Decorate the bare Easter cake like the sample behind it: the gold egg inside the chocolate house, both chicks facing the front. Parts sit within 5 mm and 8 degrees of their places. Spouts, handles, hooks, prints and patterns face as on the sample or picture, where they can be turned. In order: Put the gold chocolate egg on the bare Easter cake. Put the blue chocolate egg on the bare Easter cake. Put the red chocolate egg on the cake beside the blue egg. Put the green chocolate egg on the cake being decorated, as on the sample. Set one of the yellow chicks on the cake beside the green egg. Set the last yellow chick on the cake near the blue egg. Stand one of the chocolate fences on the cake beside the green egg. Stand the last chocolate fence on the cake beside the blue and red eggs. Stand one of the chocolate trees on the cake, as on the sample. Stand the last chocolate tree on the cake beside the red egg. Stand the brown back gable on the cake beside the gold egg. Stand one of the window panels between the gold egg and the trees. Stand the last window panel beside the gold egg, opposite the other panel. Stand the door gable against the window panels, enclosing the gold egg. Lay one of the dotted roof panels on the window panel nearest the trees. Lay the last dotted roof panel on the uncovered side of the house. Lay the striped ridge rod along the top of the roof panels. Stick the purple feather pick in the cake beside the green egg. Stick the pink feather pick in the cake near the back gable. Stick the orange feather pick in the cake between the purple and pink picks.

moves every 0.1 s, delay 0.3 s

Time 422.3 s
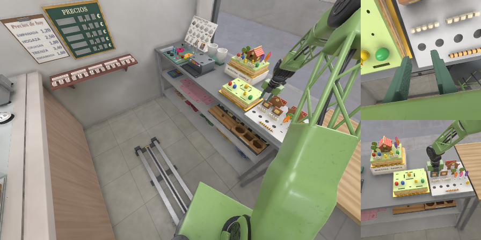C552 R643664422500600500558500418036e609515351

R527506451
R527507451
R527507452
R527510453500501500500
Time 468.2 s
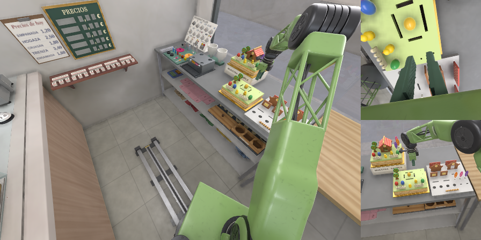C552 R646653465500600500582500558021e607538371

R542511464500501500500
R541513464
R536515468
R529517474
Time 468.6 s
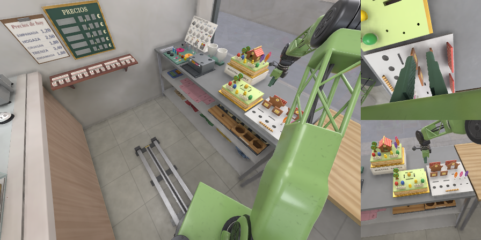C552 R664656449500600500582500558021e618533362

R519517484
R510514491
R503508497
hold
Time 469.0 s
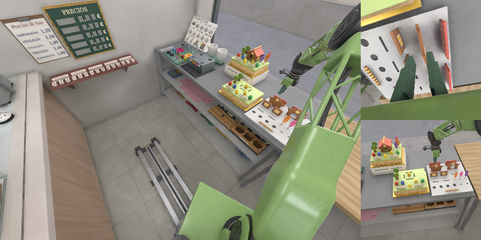C552 R679663436500600500582500557021e628533356

hold
hold
R500506500
R500512500
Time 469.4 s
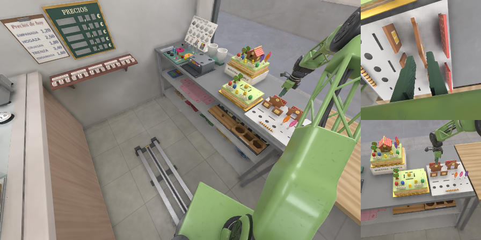C552 R680665435500600500582500557021e631534356

R500521500
R500525500
R500521500
R500514500
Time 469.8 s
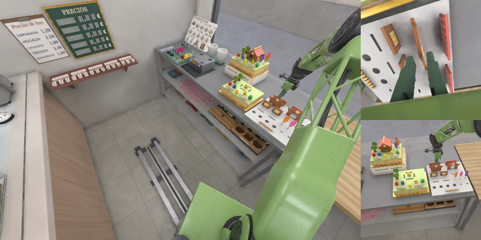C552 R680669435500600500582500557021e631535357

R500506500
hold
hold
R500499500500500500486
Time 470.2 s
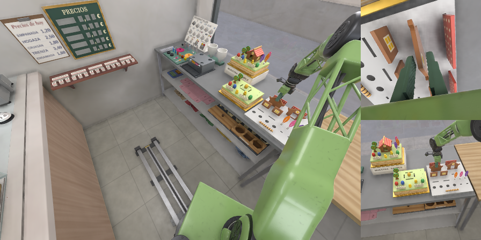C552 R680676435500600500582500557021e633540359

hold
hold
hold
R500497500500500500497
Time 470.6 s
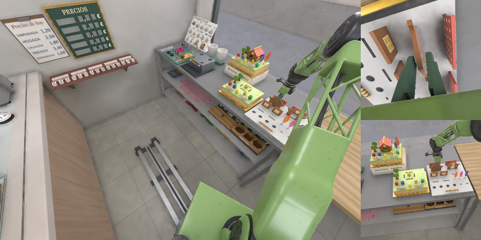C552 R680677435500600500582500557014e633540359

R500492500
R499485501
R498479502
R494475507
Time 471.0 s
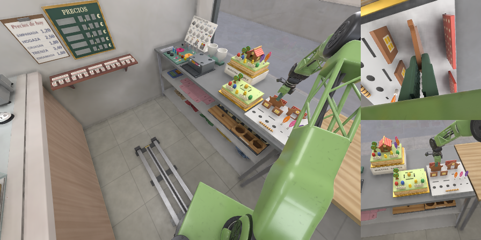C552 R680676435500600500582500557006e633540359

R487474515
R479474524
R473476531
R469479536
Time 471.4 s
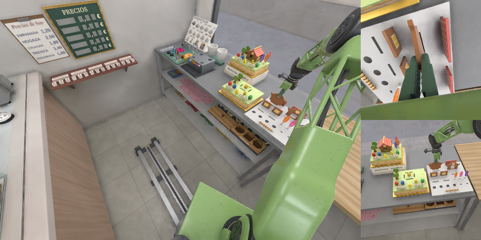C552 R678667437500600500582500557006e630536358

R466484539500499500500
R465487540
R465490540
R466494540
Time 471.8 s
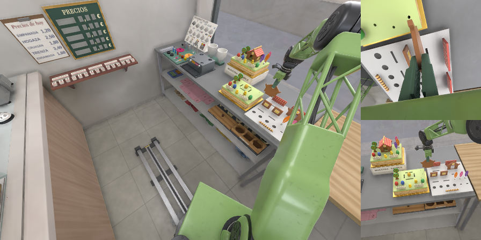C552 R666657451500600500582500557006e622535362

R465498540
R469502537
R474508530
R483511520
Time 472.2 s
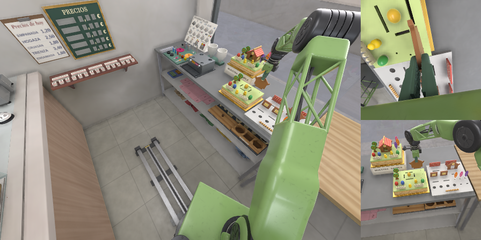C552 R651653468500600500582500558006e612541370

R491512511
R496509504
hold
hold
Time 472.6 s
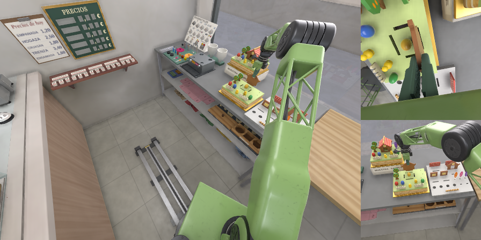C552 R641657480500600500582500558006e606550378

hold
hold
R501504501
R502508502
R501510501
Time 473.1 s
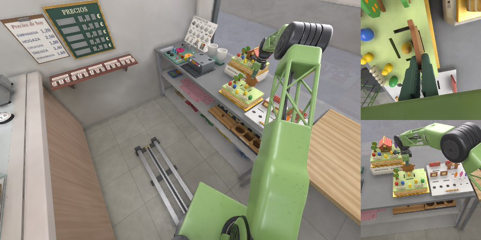C552 R641659480500600500582500558006e605551379

R500508500
R500507500
R500511500
R500513500
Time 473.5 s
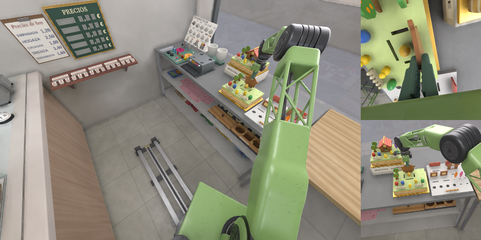C552 R641662481500600500582500558006e606553380

R500516500
hold
hold
R500513501
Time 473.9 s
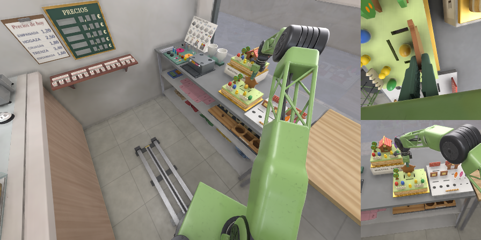C552 R641663481500600500582500558006e606554381

hold
hold
hold
hold
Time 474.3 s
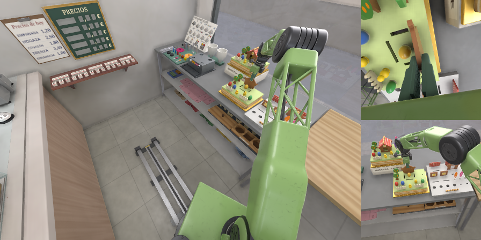C552 R641665481500600499581501558006e606555381

R500499501
R500495500500500500508
R501494500
R501496500501500499500
hold
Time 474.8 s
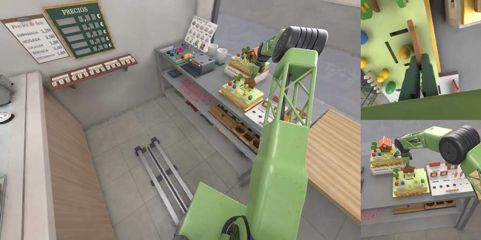C552 R641665481500600499581501558006e606555381

R499499500
R500493501
R500487501
R500480500
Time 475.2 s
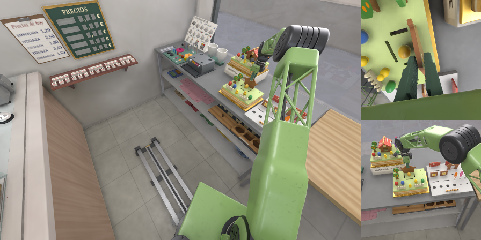C552 R641664481500600500581500558014e606554381

R500476498500500500507
R503481493
R507489486
R512497475
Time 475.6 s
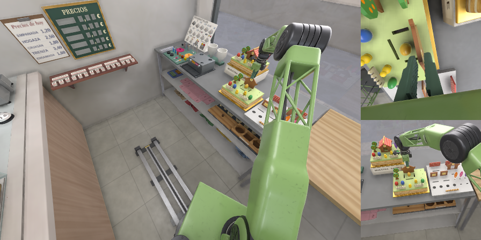C552 R641658481500600500581500558014e605551380

R517502465
R520507457
R521511454
R521514453
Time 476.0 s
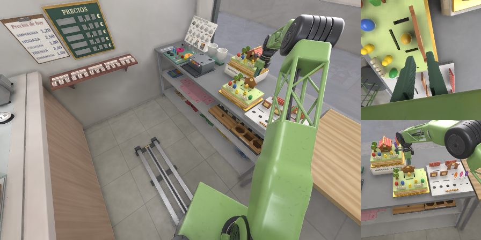C552 R643653476500600500581499558021e607544375

R521517454
R521520456499501500500
R519523458
R517525464
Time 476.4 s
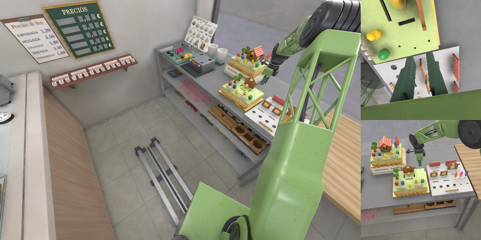C552 R653658455500600501581499558021e612534365

R513525471
R508522482
R503515492
R501507498
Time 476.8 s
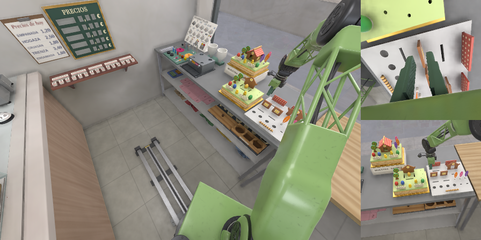C552 R661667438500600500582500557021e620530359

hold
hold
hold
R500505500
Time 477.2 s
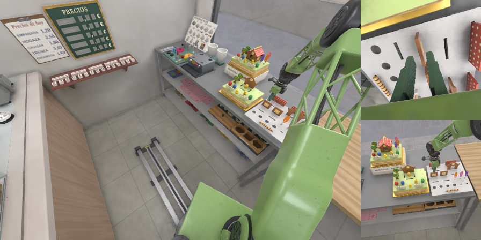C552 R663674433500600500582500557021e623532359

R500511500
R500519501
R500523500
R500520500
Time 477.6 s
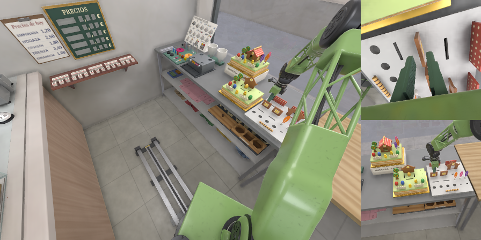C552 R663675433500600500582500557021e623532359

R500513500
hold
hold
R500500500500500500486
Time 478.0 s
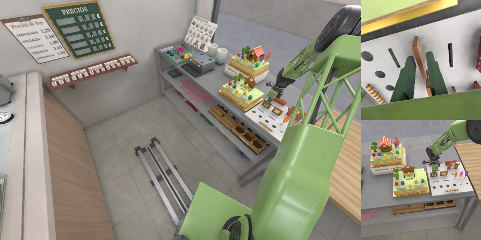C552 R663684433500600500582500557021e624537362

hold
hold
hold
R500499500501500500497
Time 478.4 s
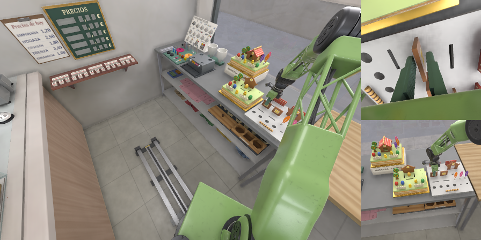C552 R663685433500600500582500557016e625538363

R500494500
R500487500
R499480502500501500500
R497475504500503500500
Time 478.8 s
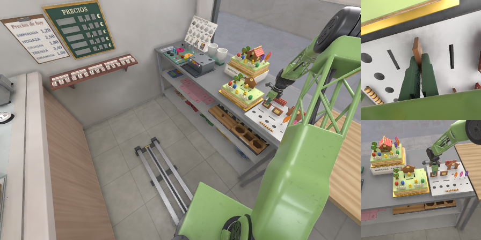C552 R663685433500600500582500557006e625538362

R493472509500507500500
R490474514500511500500
R489477517499515500500
R488479517500518500500
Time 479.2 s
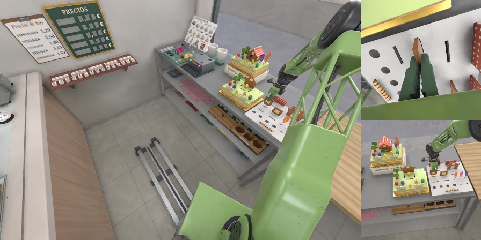C552 R662675434500600500584500554006e623533360

R487480518500520500500
R487482518500520500500
R487484520500519500500
R486484519500519500500
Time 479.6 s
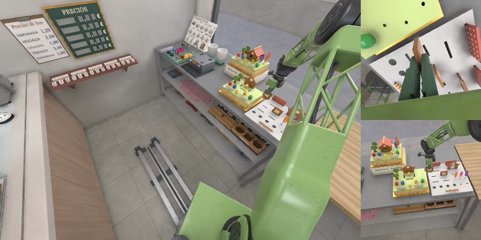C552 R657665441500600500594500533006e618530360

R486484520500519500500
R485485520500519500500
R485486521500519500500
R485486521500519500500
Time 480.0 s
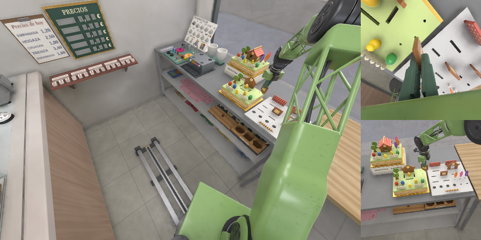C552 R652659448500600500600500508006e613530362

R485487521501519500500
R485488521501519500500
R485489522500519500500
R484490523500519500500
